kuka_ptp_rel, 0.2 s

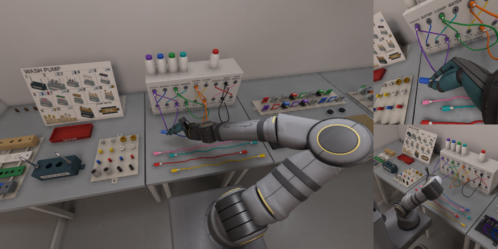R joints 81 45 89 143 53 -10 -16, 423 152 129, 9 86 -50, 88 -30 -36, 0, tips 12 31 104, 14 47 106, 5 37 57. Torso joints 569. Base. Head -10 51. Camera 14 145 675, 62 -11 -78, -17 -98 0

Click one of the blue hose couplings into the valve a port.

PTP_REL {A1 0.90, A2 0.15, A3 5.38, A4 0.32, A5 5.81, A6 -5.02, A7 5.06}
GRIP(0.3)
SET_index({index_x 0.6, index_y -0.9, index_z 0.2})
